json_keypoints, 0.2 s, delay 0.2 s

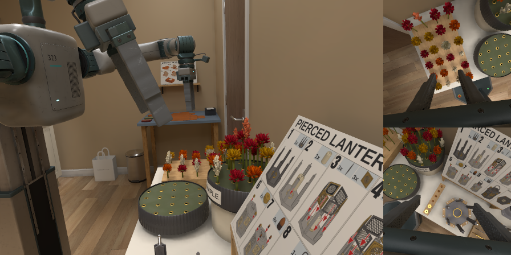R 515 -390 417, 34 16 -93, 43 -90 0, 128. L 534 211 330, 4 -2 -100, -13 -99 1, 53. Base. Camera 613 -780 475, -8 97 -23, 100 7 -5
{"right": {"points": [473.9, -409.7, 528.4, 482.7, -323.4, 417.2, 546.9, -456.8, 417.3]}, "left": {"points": [528.9, 213.6, 449.4, 529.3, 174.9, 330.1, 538.8, 247.5, 329.0]}, "base": [0.0, 0.0, 0.000]}

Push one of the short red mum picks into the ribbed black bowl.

{"right": {"points": [473.1, -410.0, 528.6, 482.2, -323.7, 417.4, 546.3, -457.1, 417.6]}, "left": {"points": [527.0, 210.3, 391.8, 523.5, 168.8, 273.5, 553.3, 235.7, 271.8]}, "base": [0.1, 0.1, 0.000]}
